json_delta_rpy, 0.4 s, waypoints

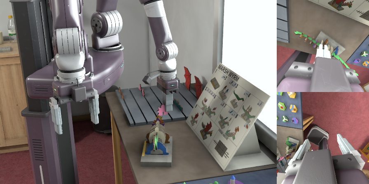R 166 -440 288, 0 0 -100, -71 -71 0, 94. L 334 36 143, 0 1 -100, 53 -85 -1, 4. Base. Camera 553 -1306 719, -23 91 -35, 97 23 -4

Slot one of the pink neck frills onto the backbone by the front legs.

{"right": {"position": {"x": 0.1, "y": -0.1, "z": -0.1}}, "left": {"position": {"x": -0.6, "y": -123.4, "z": -8.8}, "rotation": {"roll": -0.5, "pitch": -0.1, "yaw": -21.4}, "grip": 0.00}, "base": {"forward": -0.2, "left": -0.1, "turn_left": 0.0}}
